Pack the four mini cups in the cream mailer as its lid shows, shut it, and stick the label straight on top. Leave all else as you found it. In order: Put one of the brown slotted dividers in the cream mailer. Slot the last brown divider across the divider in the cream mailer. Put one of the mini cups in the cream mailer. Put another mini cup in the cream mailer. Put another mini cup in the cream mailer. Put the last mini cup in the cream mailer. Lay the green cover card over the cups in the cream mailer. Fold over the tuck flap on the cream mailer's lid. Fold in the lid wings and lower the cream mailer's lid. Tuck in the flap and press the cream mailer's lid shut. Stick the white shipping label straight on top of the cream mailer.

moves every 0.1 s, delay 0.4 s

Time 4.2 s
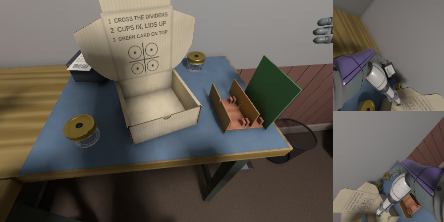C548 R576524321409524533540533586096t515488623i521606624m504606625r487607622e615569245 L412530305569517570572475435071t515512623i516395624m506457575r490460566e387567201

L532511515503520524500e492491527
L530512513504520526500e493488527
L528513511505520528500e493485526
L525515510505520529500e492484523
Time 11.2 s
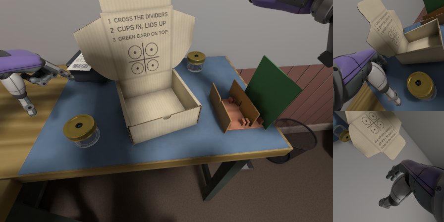C548 R548513347513491599401502514056t515511624i524580626m506583625r490541567e624531253 L431561319504598521450521416071t515512623i516395624m506457575r490460566e376539229

R498525491479496501500t500510500i500494500m501495500
R497525491480496502500t500504500m500495500
R497526491480496502500t500504500m500497500
R498525492480496502500t500503499i499497499m500497499r500500499
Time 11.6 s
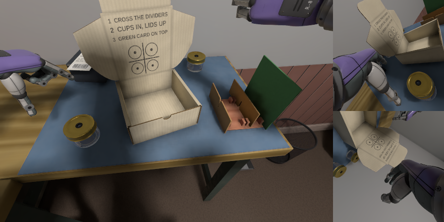C548 R547524343508520598400503508028t515524625i524566626m506567626r490541567e625529251 L431561319504598521450521416071t515512623i516395624m506457575r490460566e376539229

R497525492480496501500t501510497i499495498m500495498r500500497
R497525492480496501500t500501500i500499500m500499500r499500500
R497525492480496501500t500503500i500499500m500498500r499500500
R498526492479496502500t499497501i500503501m500502501r500500501
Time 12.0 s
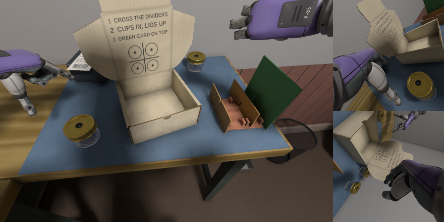C548 R546535339502546589400502501018t515530624i524562626m506563625r490541566e624529252 L431561319504598521450521416071t515512623i516395624m506457575r490460566e376539229

R498525493480496502500i500502500
R498525493481496501500
R498525493481496501500
R497527494480496501500
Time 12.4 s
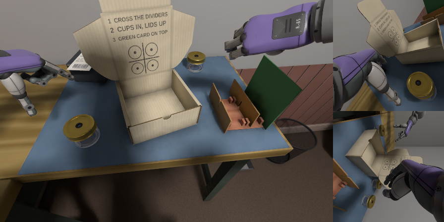C548 R545545335497566575400500496011t515534624i523560625m506560625r490541565e623531255 L431561319504598521450521416071t515512623i516395624m506457575r490460566e376539229

R498527495481497501500e493509514
R498529496486498501500e496507507
R499530496491498500500e499506501
R499532497496499500500
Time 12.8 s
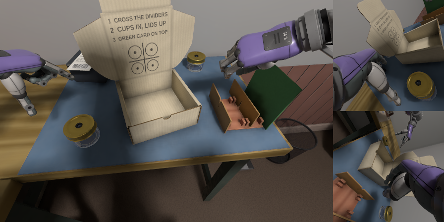C548 R543558331491586550401495490015t515532624i523562625m506562625r490541566e621536262 L431561319504598521450521416071t515512623i516395624m506457575r490460566e376539230

R500531499
R500520500
hold
hold
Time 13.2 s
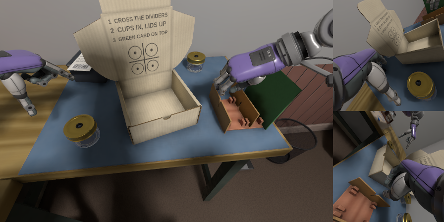C548 R543571329489592537401493488016t515532624i523562625m506562625r490541566e620539264 L431561319504598521450521416071t515512623i516395624m506457575r490460566e376539229

hold
hold
R501508500
R502516499499500500500
